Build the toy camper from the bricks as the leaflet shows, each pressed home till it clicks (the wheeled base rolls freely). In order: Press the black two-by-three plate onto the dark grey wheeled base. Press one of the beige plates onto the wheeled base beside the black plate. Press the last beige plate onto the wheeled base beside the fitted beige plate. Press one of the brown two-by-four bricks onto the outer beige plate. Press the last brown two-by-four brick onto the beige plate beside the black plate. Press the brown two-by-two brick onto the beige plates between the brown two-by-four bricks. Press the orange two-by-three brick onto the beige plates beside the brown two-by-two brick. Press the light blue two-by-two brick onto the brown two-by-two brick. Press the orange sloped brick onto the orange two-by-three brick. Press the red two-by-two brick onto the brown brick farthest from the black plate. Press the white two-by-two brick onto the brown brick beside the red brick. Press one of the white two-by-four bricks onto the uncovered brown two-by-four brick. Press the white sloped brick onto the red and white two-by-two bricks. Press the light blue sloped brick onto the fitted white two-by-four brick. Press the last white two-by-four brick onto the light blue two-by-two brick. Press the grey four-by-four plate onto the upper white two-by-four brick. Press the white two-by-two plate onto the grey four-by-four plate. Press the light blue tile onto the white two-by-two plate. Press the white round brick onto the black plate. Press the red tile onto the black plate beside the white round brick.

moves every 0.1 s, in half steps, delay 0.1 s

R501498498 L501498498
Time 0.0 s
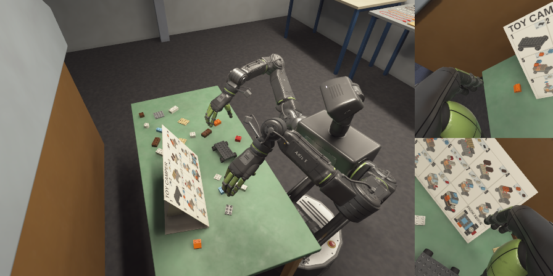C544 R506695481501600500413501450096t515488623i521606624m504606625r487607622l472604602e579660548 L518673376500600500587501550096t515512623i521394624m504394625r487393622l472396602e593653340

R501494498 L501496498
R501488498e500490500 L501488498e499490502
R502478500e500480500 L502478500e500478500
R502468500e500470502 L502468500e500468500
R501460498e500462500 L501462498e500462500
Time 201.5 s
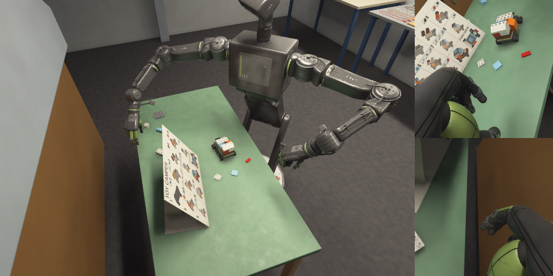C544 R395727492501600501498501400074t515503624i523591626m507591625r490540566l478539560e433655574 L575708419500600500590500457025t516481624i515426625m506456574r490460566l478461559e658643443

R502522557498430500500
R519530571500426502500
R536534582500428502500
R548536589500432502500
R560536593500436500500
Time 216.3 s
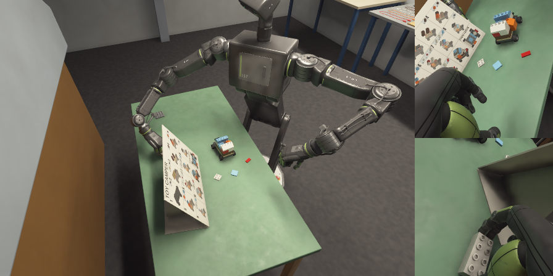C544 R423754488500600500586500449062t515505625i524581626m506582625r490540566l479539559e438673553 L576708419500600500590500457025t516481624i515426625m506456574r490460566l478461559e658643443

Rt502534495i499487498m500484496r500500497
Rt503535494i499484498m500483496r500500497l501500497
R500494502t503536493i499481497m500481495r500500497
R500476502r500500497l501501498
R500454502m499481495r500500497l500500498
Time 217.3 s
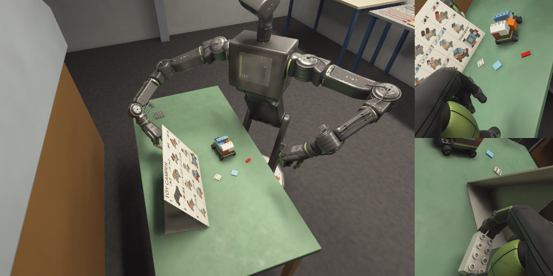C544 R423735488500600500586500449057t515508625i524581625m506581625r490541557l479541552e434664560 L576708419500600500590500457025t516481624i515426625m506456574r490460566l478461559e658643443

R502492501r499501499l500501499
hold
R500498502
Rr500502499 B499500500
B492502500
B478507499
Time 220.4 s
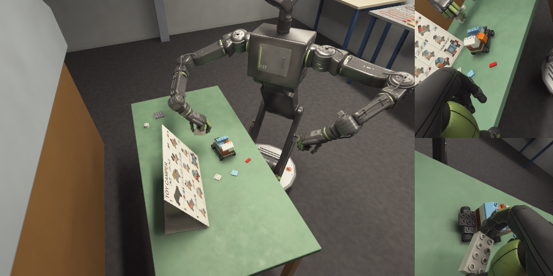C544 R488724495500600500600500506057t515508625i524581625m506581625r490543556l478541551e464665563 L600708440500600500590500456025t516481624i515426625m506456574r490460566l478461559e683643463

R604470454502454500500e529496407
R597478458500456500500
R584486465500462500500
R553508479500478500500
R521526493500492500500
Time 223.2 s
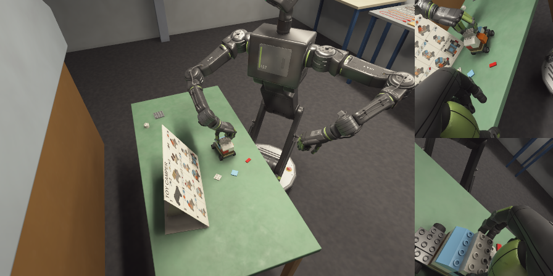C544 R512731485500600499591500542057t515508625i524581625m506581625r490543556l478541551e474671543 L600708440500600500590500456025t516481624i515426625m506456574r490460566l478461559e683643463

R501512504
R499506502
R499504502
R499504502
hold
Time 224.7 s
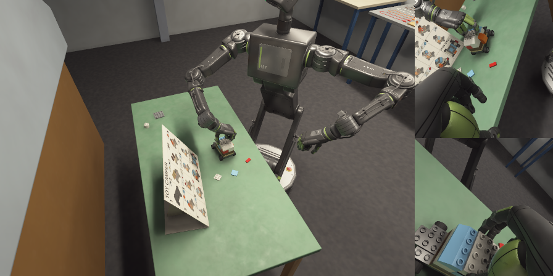C544 R512733485501600499591499542057t515508625i524581625m506581625r490543556l478541551e475672543 L600708440500600500590500456025t516481624i515426625m506456574r490460566l478461559e683643463

hold
hold
hold
hold
R500512502e503498495
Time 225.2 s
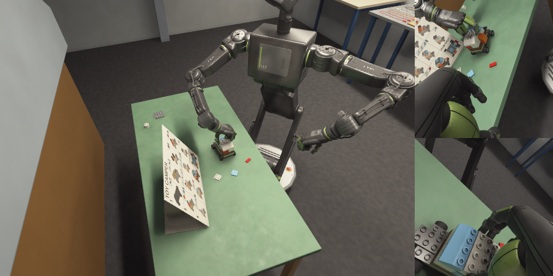C544 R512733485501600499591499542057t515508625i524581625m506581625r490543556l478541551e475672543 L601708440500600500590500456025t516481624i515426625m506456574r490460566l478461559e683643463

R499522502
R499528504
R497534505502500500500
hold
hold
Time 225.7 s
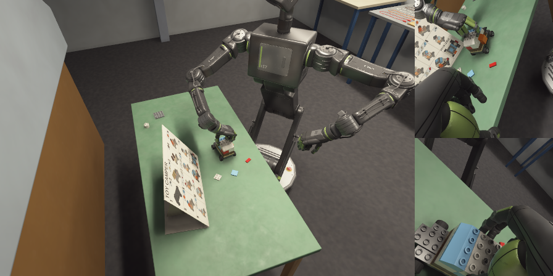C544 R513736485502600499591499542057t515507624i524580625m506580624r490543556l478541551e476673542 L601708440500600500590500456025t516481624i515426625m506456574r490460566l478461559e683643463

R497504505
R497490505
R497488505
hold
hold
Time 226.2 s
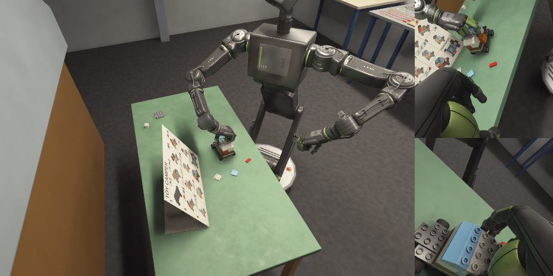C544 R512736485501600500591499542057t515508624i524580625m506580625r490543556l478541551e475672542 L600708440500600500590500456025t516481624i515426625m506456574r490460566l478461559e683643463

hold
R500496502
hold
R500498502t501526497i499487499m500487498
R500502502t500508500i500496500m500496500
R500504502t500499500i500501500m500501500
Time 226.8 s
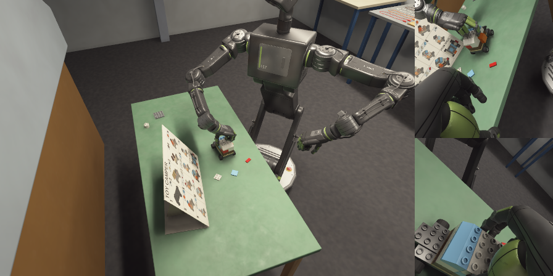C544 R512736485501600500591499542059t515507624i524581626m506581625r490543556l478541551e475672542 L600708440500600500590500456025t516481624i515426625m506456574r490460566l478461559e683643463

Rt500497500i500503500m500503500
Rt500496500i500506500m500506500
Rt500494500i500509500m500509500r500500503l500499504
R499492502t500497500r500498506l500499503
R499466502t500501500r500496505l501497504
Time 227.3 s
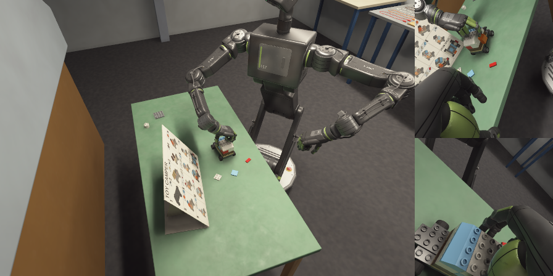C544 R512736485501600500591499542075t515500624i524590626m506590625r490542559l478541554e475672542 L601708440500600500590500456025t516481624i515426625m506456574r490460566l478461559e683643463

R499438504r500498505l501498503
R499430504r500499504l501499503
R500440502r500501503
R500466502r500500502l500500502
hold
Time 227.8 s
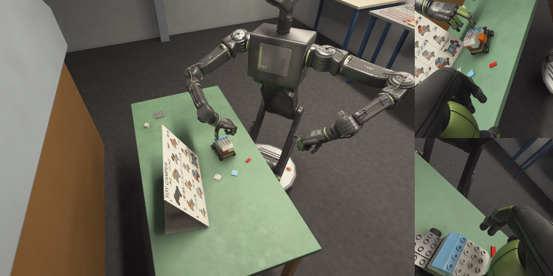C544 R512721485501600499591499542074t515502624i524591625m506591625r490540565l479539558e472667543 L601708440500600500590500456025t516481624i515426625m506456574r490460566l478461559e683643463

hold
Rl500501501
hold
Ri499500500
Rt500499500i498503500m499493499
Rt500494500i496508500m498477490
Rt500489499i494511499m499458469
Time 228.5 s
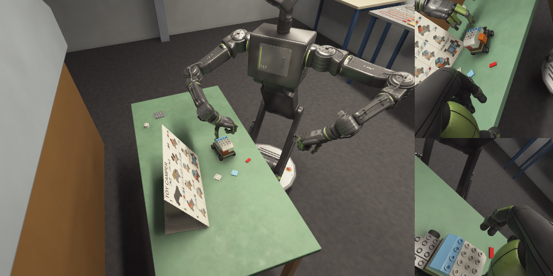C544 R512722485501600500591499542073t515501624i523593626m506586624r490540566l478539560e473667543 L600708440500600500590500456025t516481624i515426625m506456574r490460566l478461559e683643463

Rt500488499i493510499m501463455
Rt500492499i495506499m501481464
hold
Rm500499494
Ri500501500
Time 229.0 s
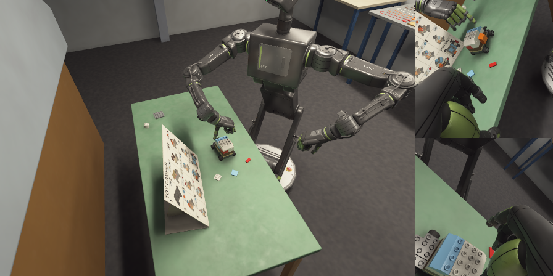C544 R512722485501600500591499542071t515488623i515605624m506543575r490540566l478539560e473667543 L600708440500600500590500456025t516481624i515426625m506456574r490460566l478461559e683643463

hold
hold
R484470504500520500500t500506501i500494502e482482521
R467440508498540500500t500511501i500488501e467470541
R451414512498558500500t500513501i500488501e457462562
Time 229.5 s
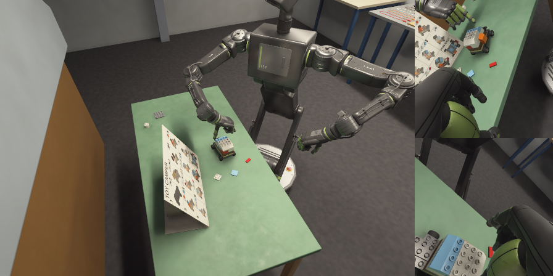C544 R509715485501600499596499528061t515495624i515598626m506543574r490540566l478539560e469664547 L601708440500600500590500456025t516481624i515426625m506456574r490460566l478461559e683643463

R443400512500572498500t500507500e458458574
R437392511500578498500t500510501i500492501m500500499r500500499l501500499e462452579
R433394512500578500500t500502500i500497499m500501500r500500501l501500500
R431400513500578500500t500505500i500495500r500501500
R427404514500578498500t501514499i501488500m500500497r500501498l500500498
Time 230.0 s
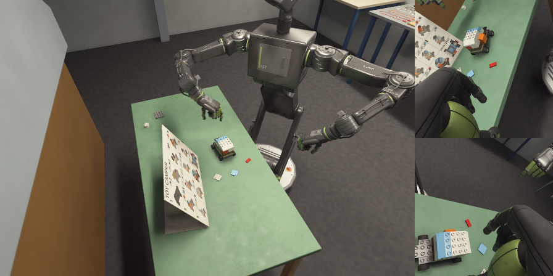C544 R491688488500600499591500459045t515506625i515587625m506544574r490540566l479539560e459651568 L600708440500600500590500456025t516481624i515426625m506456574r490460566l478461559e683643463

R421412515500578498500t500500499i500500499m501500500r499500500l500499500
R418418518500578500500t499494499i500506499m500500501r500499501
R414428519500578500500t499491499m500500502l500500501e497464556
R411436522500578500500e500466549
R405448525500578500500e503474547
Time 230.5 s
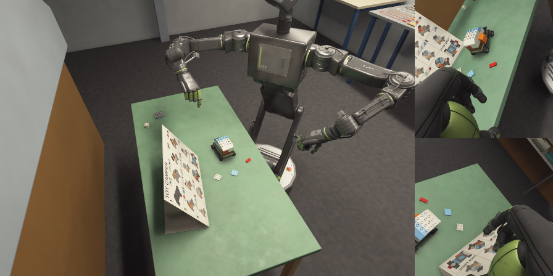C544 R468667492500600499539500408047t515505624i515589625m506544574r490540566l479539560e458641585 L600708440500600500590500456025t516481624i515426625m506456574r490460566l478461559e683643463

R404462528500578500500e504482542
R403478532500578500500e505486536
R402492536500578500500
R402508545500578500500
R405524550500578500500
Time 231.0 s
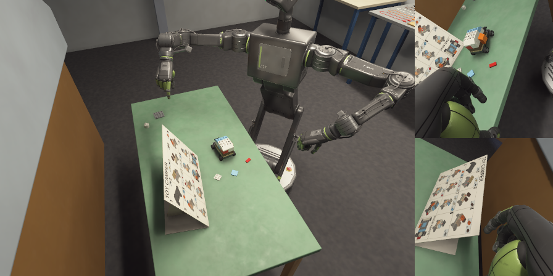C544 R441663501500600500466500406047t515504623i515589625m506544574r490540566l479539560e459638595 L600708440500600500590500456025t516481624i515426625m506456574r490460566l478461559e683643463

R411542557500578500500
R417556564500578502500
R428570567500576502500
R439580570500574500500
R448588574500572500500
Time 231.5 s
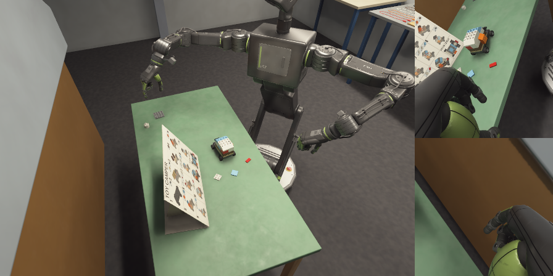C544 R419679518500600500412500452047t515504623i515589625m506544574r490540566l479539560e461641604 L600708440500600500590500456025t516481624i515426625m506456574r490460566l478461559e683643463

R455592577500570500500
R466592578500568500500
R472592581500568500500
R481594581502568500500
R487596581500566500500
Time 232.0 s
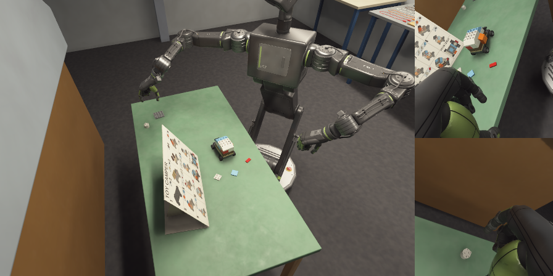C544 R410702537500600500400500509047t515504623i515589625m506544574r490540566l479539560e462645607 L600708440500600500590500456025t516481624i515426625m506456574r490460566l478461559e683643463

R493596580500566500500e499512494
R495592581500566500500
R500590582500564500500
R507594587500564500500
R508592584500564500500
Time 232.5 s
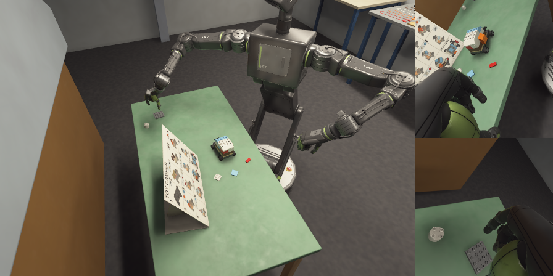C544 R408731562500600500428500570047t515504623i515589625m506544574r490540566l479539560e462651605 L600708440500600500590500456025t516481624i515426625m506456574r490460566l478461559e683643463

R509586580500562500500
R507566564500550500500
R507546546500534500500
R506522523500516500500
hold
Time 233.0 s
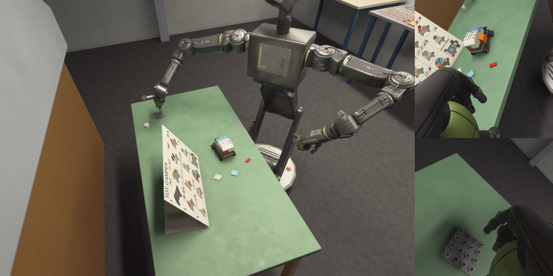C544 R410748577500600500461500592047t515504623i515589625m506544574r490540566l479539560e462657602 L600708440500600500590500456025t516481624i515426625m506456574r490460566l478461559e683643463

hold
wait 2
R500498500
R494508499
R481528496
R478540495
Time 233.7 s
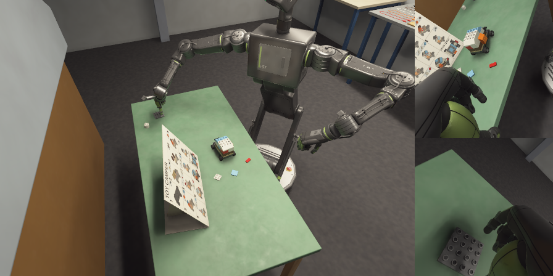C544 R408749577500600500461500592047t515504623i515589625m506544574r490540566l479539560e462659599 L600708440500600500590500456025t516481624i515426625m506456574r490460566l478461559e683643463

R487542497500500502500
R496530501
R500512502
Rt499500500i500501500
Rt499500500
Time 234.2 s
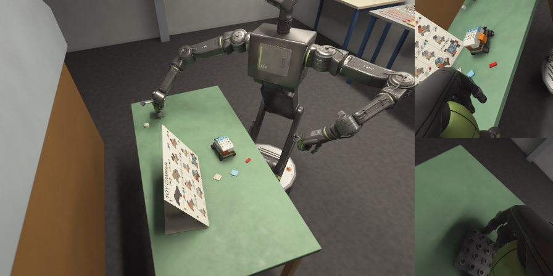C544 R405756577499600500461499592047t515504623i515589625m506544574r490540566l479539560e462664595 L601708440500600500590500456025t516481624i515426625m506456574r490460566l478461559e683643463

hold
Rt501503495i501496492
R502514501t501504493
Rt501505493i500496492
Rt501507491i500496492
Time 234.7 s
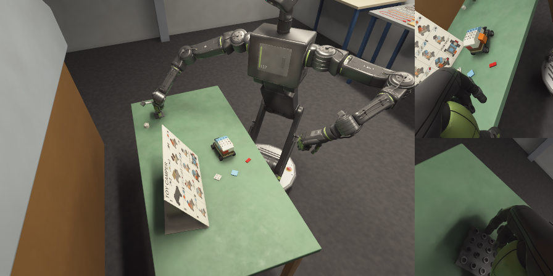C544 R405757576500600499461500592041t514508617i515584616m506544574r490540566l479539560e463664594 L600708440500600500590500456025t516481624i515426625m506456574r490460566l478461559e683643463

Rt501507491i500495492
Rt500503500i500497502
Rt500503503i500496504m500500498r500501498l500500498
Rm500500497r500500497
Rt500506498i501494498m500500497r500500497l501500497
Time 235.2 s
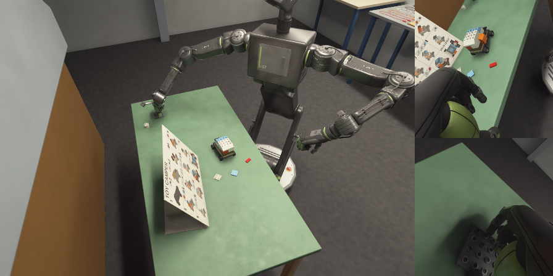C544 R405757577499600500461500592035t516513613i515581614m506544572r490540564l478539558e463664594 L600708440500600500590500456025t516481624i515426625m506456574r490460566l478461559e683643463

Rt500506497i501494497m500500497r500500497
R502502500t500507497i501493497m500500497r500500497l501501498
R502496500
R502488500t500509499i501491498m500500497r500501498l500500498
R502480501
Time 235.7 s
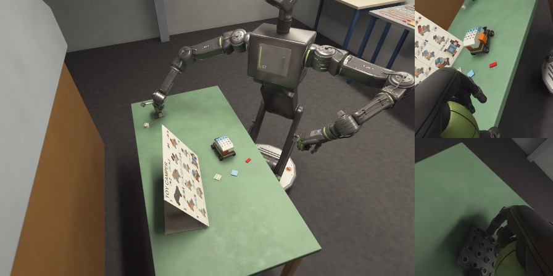C544 R405757577500600500461500592035t516512611i515581613m506544569r490540561l479540555e462664595 L600708440500600500590500456025t516481624i515426625m506456574r490460566l478461559e683643463

R502480501t500510499i501489498m500500497r500501498l500500498
Rt501511498m500500497r500501497l500501498
hold
Rm500501498l500501498
Rr499501499
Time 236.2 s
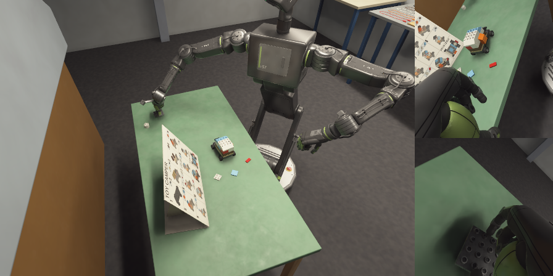C544 R406755577500600500461500592035t516512612i515581613m506544564r490542557l478541552e462662596 L600708440500600500590500456025t516481624i515426625m506456574r490460566l478461559e683643463

hold
hold
R502496500
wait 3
R513480493500492500500
R526462481500480500500e496466528
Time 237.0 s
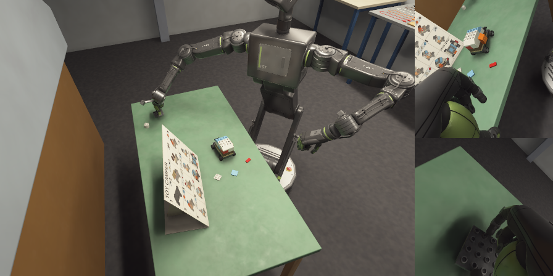C544 R406753576500600500459500591036t516512612i515581613m506545563r490542557l478541551e462661597 L600708440500600500590500456025t516481624i515426625m506456574r490460566l478461559e683643463

R552462459500458502500
R576472438499438502500
R588476429498428500500
R591476426498426500500
R591476424498426500500
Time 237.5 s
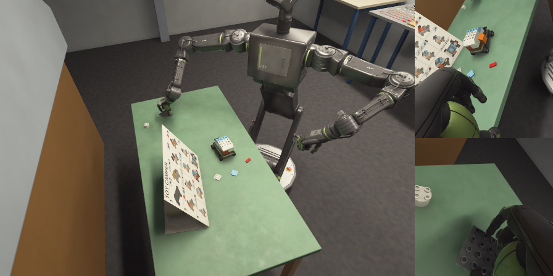C544 R426745560499600499417499555036t516512612i515581613m506545563r490542557l478541551e463653607 L600708440500600500590500456025t516481624i515426625m506456574r490460566l478461559e683643463

R589476425498424500500
R587476427498424500500
R588476429498426500500
R589476427498426499500
R589476427498426499500e497494495
